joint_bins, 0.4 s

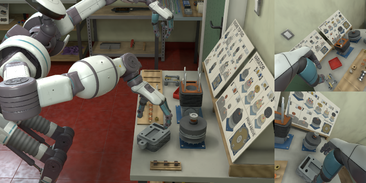R joints -19 111 58 126 63 -79 87, 680 -352 110, 0 0 -100, 88 -47 0, 108, tips 21 -6 153, 30 122 155, 6 122 155. L joints 148 54 -87 113 86 -75 42, 718 156 287, 0 -1 -100, -94 35 0, 11, tips 21 -36 153, 23 -80 155, 9 -54 93. Torso joints 276. Base. Camera 686 -1513 896, -5 87 -49, 100 5 -1

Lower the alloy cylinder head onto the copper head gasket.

122 131 122 130 121 119 159 237 128 128 128 128 128 128 128 128 128 128 128 128 128 128 128 128 24 128 128 128 128 128 128 128 128 128 128 128 128 128
